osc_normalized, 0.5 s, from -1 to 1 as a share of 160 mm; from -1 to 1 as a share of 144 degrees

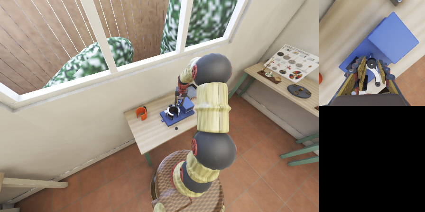R 538 -223 148, 1 -1 -100, -60 -80 0, 33. Camera 46 161 923, 55 -23 -80, -38 -93 0

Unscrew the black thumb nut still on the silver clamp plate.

[-0.001, -0.001, 0.002, 0.005, -0.003, -0.445, 0.49]
